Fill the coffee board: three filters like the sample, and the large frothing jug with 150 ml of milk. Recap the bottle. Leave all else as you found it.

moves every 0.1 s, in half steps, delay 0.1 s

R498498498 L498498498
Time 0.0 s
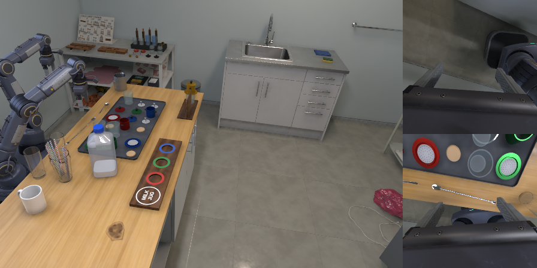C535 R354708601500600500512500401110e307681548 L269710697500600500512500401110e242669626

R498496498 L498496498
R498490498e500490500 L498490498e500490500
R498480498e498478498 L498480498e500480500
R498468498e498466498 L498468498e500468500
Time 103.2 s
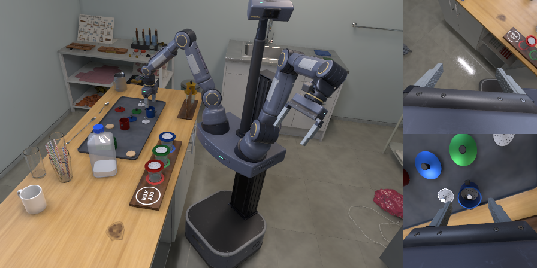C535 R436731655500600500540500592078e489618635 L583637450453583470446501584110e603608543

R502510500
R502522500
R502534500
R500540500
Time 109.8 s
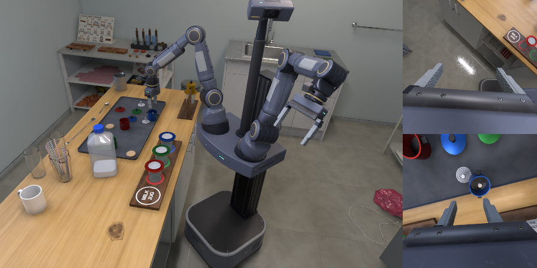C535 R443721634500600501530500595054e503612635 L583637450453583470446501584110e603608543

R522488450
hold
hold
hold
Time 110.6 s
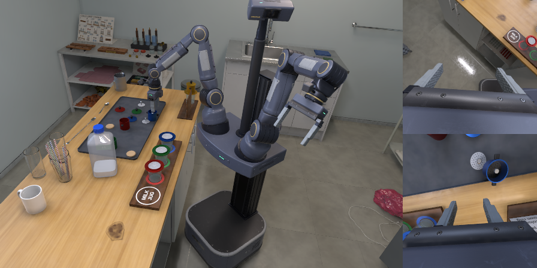C535 R447720624500600500524500597055e507611636 L583637450453583470446500584110e603608543

R472542581500494500500
R472540581500494500500
R478530564500494500500
R487520541
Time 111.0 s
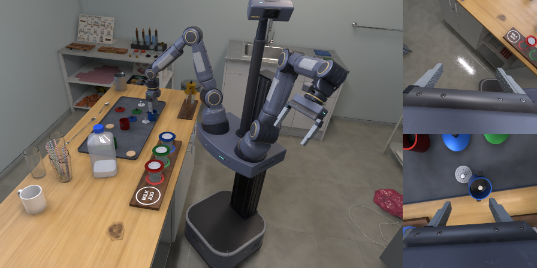C535 R442728639500600500520500598078e497614634 L583637450453583470446500584110e603608543

R496508518
R499502506
hold
hold
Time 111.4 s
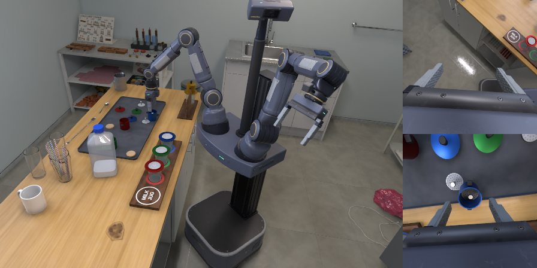C535 R440731645500600500519500598078e493616633 L583637450453583470446500584110e603608543

R502512500
R502530500
R500548500
R500554500
R502546500
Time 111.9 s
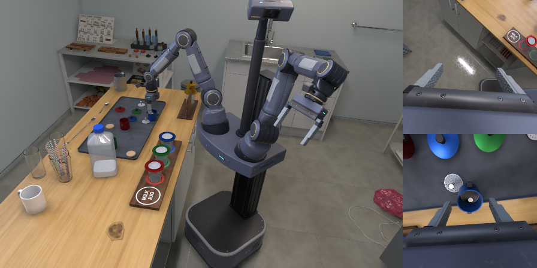C535 R440736645500600500519500598078e489618633 L583637450453583470446500584110e603608543

R502532502
hold
R502504500
hold
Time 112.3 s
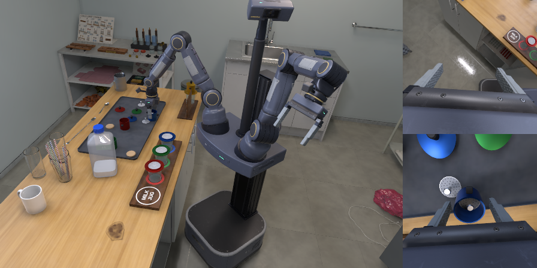C535 R440744645500600500519500598078e483621633 L583637450453583470446500584110e603608543

R502498500500500500474
hold
hold
hold
hold
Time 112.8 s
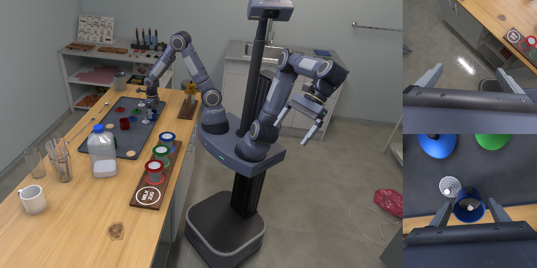C535 R440744645500600500519500598068e483621633 L583637450453583470446500584110e603608543

hold
hold
hold
R500492500
R500480500
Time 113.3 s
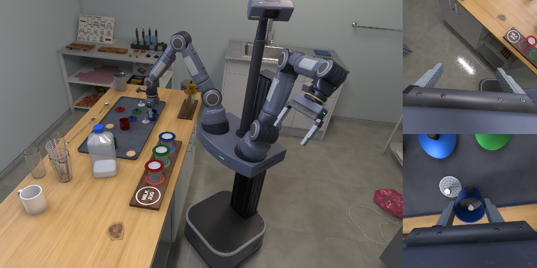C535 R440743645500600500519500598057e483621633 L583637450453583470446500584110e603608543

R505468491
R511462477
R520462454
R529462429
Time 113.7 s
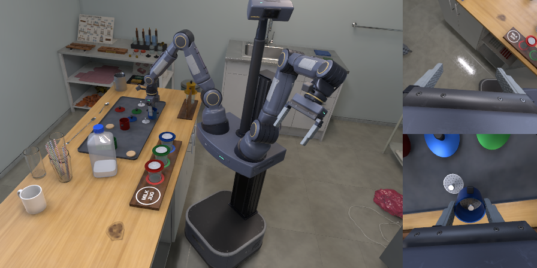C535 R441738643500600500519500598057e488618632 L583637450453583470446501584110e603608543

R537460412500498500500
R537460408
R537458406500498500500
R537460408
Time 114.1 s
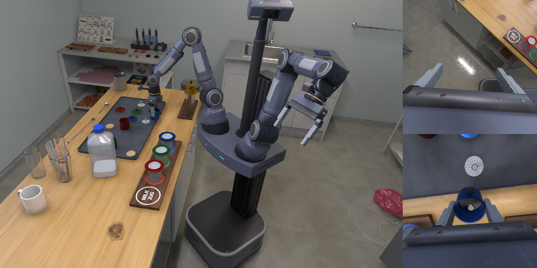C535 R447730626500600500518500598057e499613632 L583637450453583470446501584110e603608543

R537460406
R537460408
R537458408498498500500
R539458406
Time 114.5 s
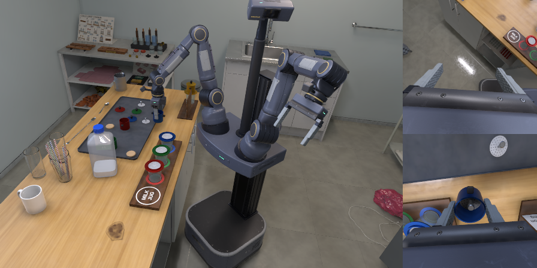C535 R455722607500600501518499598057e506611634 L583637450453583470446501584110e603608543

R539460406
R537460406
R535460408500498498500
R537460406
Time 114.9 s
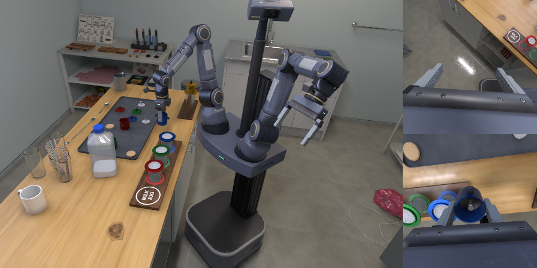C535 R462714588500600500517500599057e507611634 L583637450453583470446500584110e603608543

R534466415
R528478431
R520496452
R511514475
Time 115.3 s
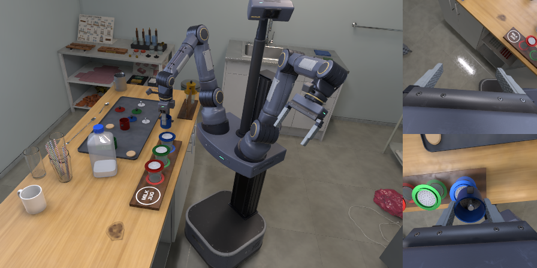C535 R469707570500600501516499599057e504611629 L583637450453583470446500584110e603608543

R505520491
hold
hold
hold
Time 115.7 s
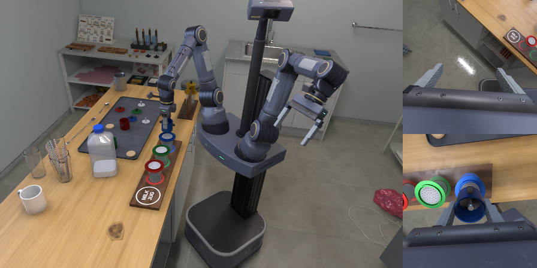C535 R471710566500600500516500599057e502611625 L583637450453583470446500584110e603608543

hold
R500500502
R500508502
R500522502
R500536502
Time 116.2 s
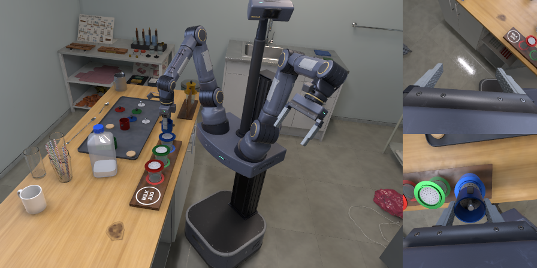C535 R471711567500600500516500599057e502611625 L583637450453583470446500584110e603608543

R500542502
R500536502
R500526502
R502514502500500502513
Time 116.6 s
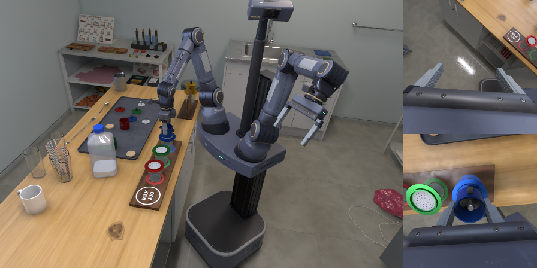C535 R470719567500600500516500599057e499611621 L583637450453583470446500584110e603608543

R502506502
hold
hold
hold
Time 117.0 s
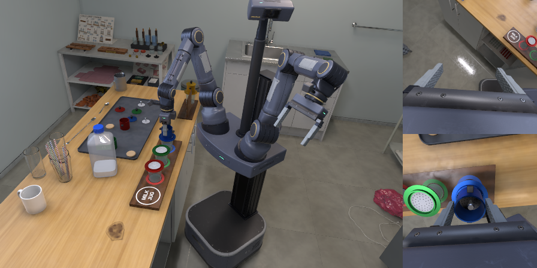C535 R470720567500600500516500599069e498611620 L583637450453583470446500584110e603608543

hold
R502490500
R502476500
R500456502
R500440502
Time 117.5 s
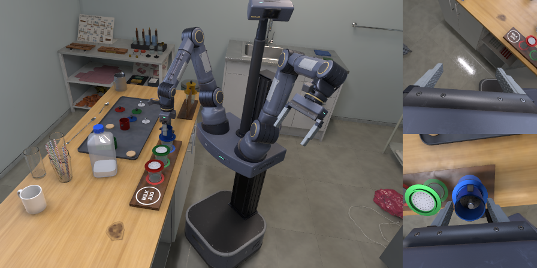C535 R470718567500600500516500599070e499611621 L583637450453583470446500584110e603608543

R491444507500498500496
R474464515
R450494528500498500500
R427514542500498500500
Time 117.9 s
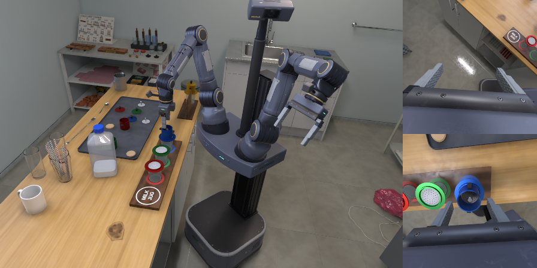C535 R468708568500600500515500599070e503611626 L583637450453583470446500584110e603608543

R411528550500496500500
R407532553500496500500
R407530551500496500500
R407530553500496500500
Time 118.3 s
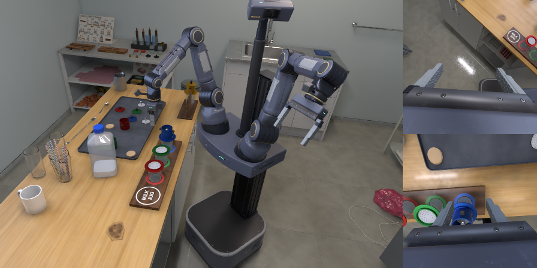C535 R451713577500600500513500599066e498612624 L583637450453583470446500584110e603608543

R409530552500496502500
R407532553500496502500
R407530551500496502500
R407530553500496500500
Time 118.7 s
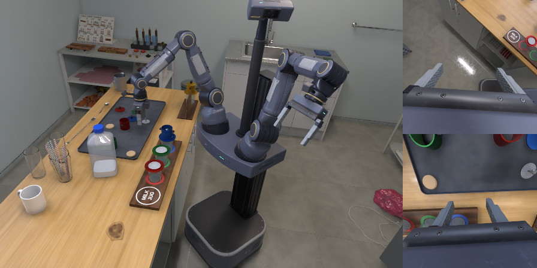C535 R432719588500600500510500600066e488616620 L583637450453583470446500584110e603608543

R409530552500496502500
R407532553500494502500
R407530551
R407528551500496500500
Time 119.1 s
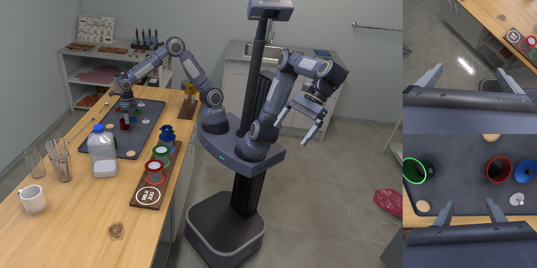C535 R412726598500600500506500600066e475625618 L583637450453583470447500584110e603608543

R409528552500496502500
R409530552500496502500
R414532548500496502500
R420534545
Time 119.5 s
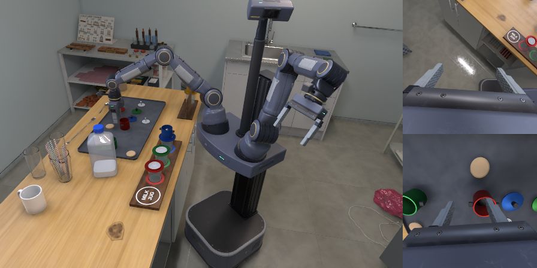C535 R393732609500600500503500600066e462638618 L583637450453583470447500584110e603608543

R442534533500498502500
R468536518
R489526505
hold
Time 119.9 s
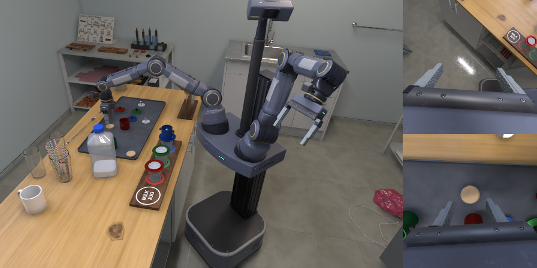C535 R380740616500600500501500600066e453652620 L583637450453583470447501584110e603608543

R502500500
hold
hold
R502508500
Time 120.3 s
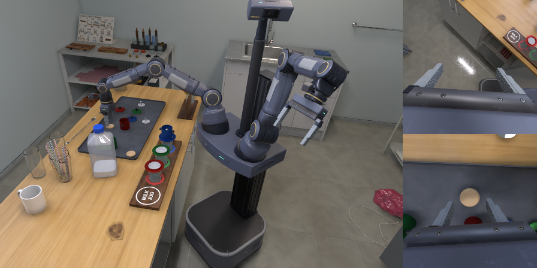C535 R380742616500600500502500600066e452653620 L583637450453583470446501584110e603608543

R502520500500498500500
R502532500
R502534500
R502530500
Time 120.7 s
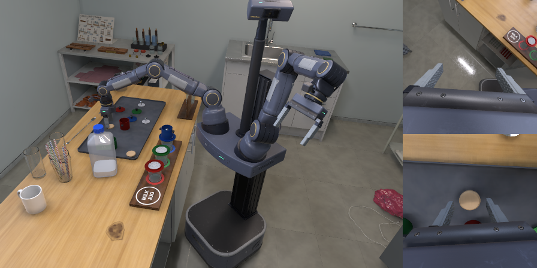C535 R380747616500600500501500600066e451655619 L583637450453583470446501584110e603608543

R502522500
R502510500
hold
hold
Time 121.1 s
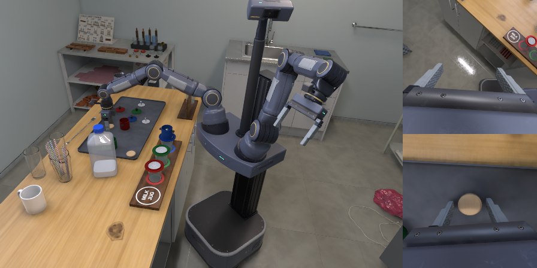C535 R380751616500600500501500600066e450658619 L583637450453583470446500584110e603608543

R502498500502500500481
hold
R502498500
hold
hold
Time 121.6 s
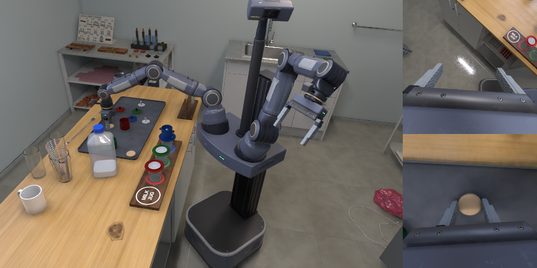C535 R380751616500600501501499600048e450658619 L583637450453583470446501584110e603608543

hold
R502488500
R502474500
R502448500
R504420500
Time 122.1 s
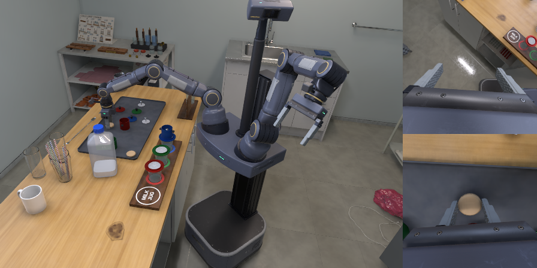C535 R380748616500600501501499600048e451656619 L583637450453583470446501584110e603608543

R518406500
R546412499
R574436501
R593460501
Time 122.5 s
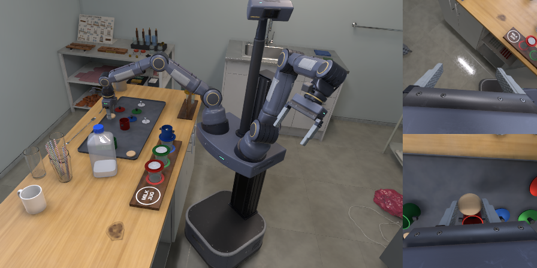C535 R386731616500600500501500600049e457645620 L583637450453583470446501584110e603608543

R589482500
R570490500
R540494501
R516498500
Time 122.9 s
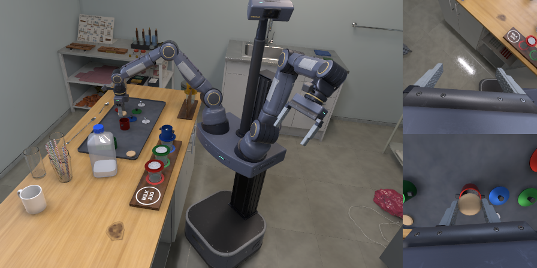C535 R400727616499600501501499600048e469630623 L583637450453583470446500584110e603608543

R504500500
R502498500498502500500
hold
hold
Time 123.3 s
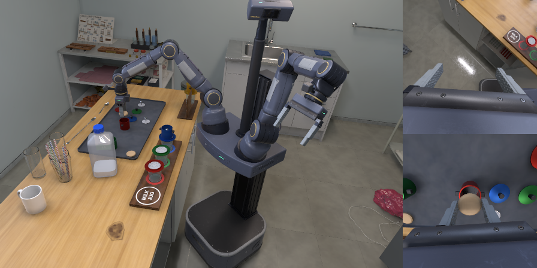C535 R402727616500600500502500600048e470629623 L583637450453583470446500584110e603608543

R502512500
R502528500
R502542502
R502544502
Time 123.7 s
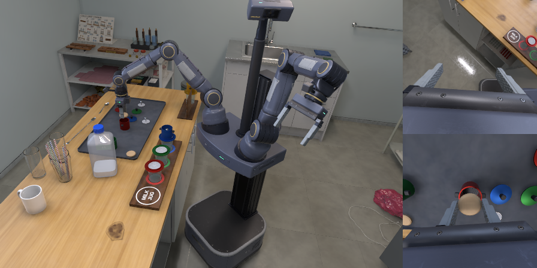C535 R402730616500600500502500600048e469630623 L583637450453583470446500584110e603608543

R502534500
R502522500500500500512
hold
R502502500
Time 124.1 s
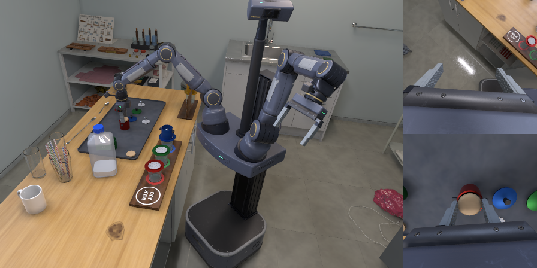C535 R402737616500600500502500600048e466633623 L583637450453583470446500584110e603608543

R502498500
hold
hold
R502496502
R502484502
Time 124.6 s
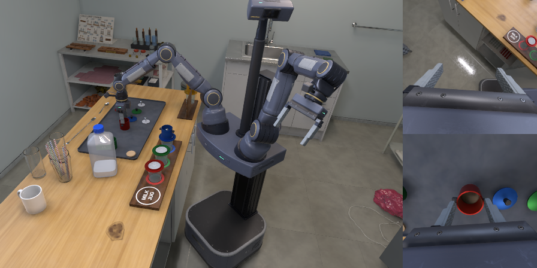C535 R402737616500600500502500600060e466634623 L583637450453583470446500584110e603608543

R502472504500500500474
R504472515
R510484533
R515494564
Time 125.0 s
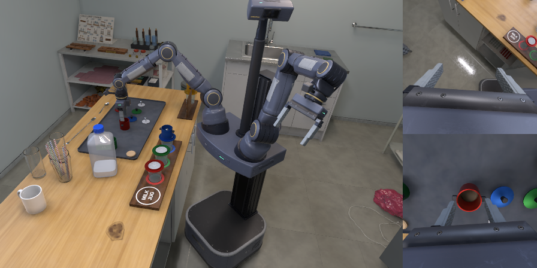C535 R402733617500600500502500600060e468632623 L583637450453583470446500584110e603608543

R518500587
R520504601
R520504605
R521506607
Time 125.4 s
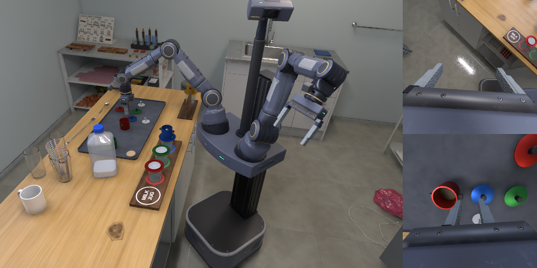C535 R405733633500600500502500600034e470631630 L583637450453583470446500584110e603608543

R519506607
R521504607
R521504607
R520504605
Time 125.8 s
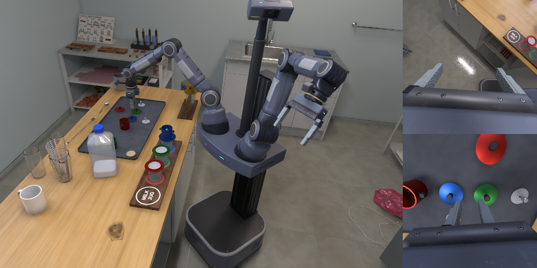C535 R409735655500600500502500600034e471632638 L583637450453583470446500584110e603608543

R519506607
R520506601
R521504595
R516502572
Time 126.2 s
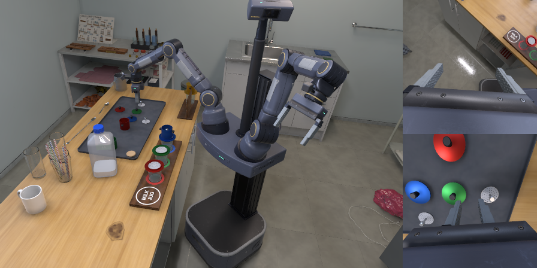C535 R412736674500600500502500600034e472636646 L583637450453583470446500584110e603608543

R511502546
R506500521
hold
hold
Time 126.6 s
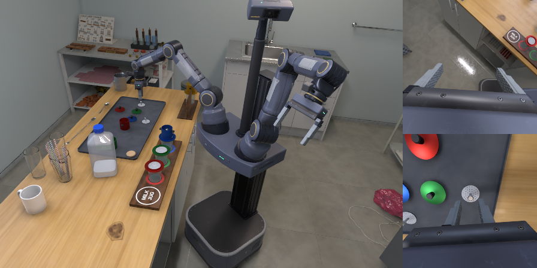C535 R415737688500600500502500600034e471639651 L583637450453583470446501584110e603608543

hold
hold
R502508500
R502520500
R502534500
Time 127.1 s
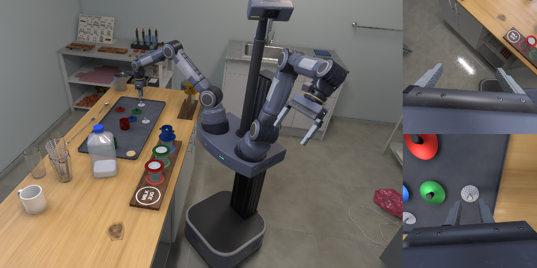C535 R415737688500600500502500600034e471639651 L583637450453583470446501584110e603608543

R500538500
R500534500
R500520500
R502510498
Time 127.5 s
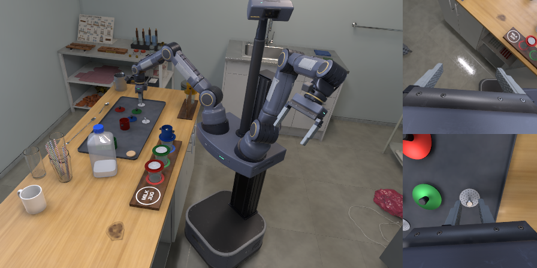C535 R415744688500600500502500600034e469643652 L583637450453583470446501584110e603608543

hold
hold
R502498500502500502476
hold
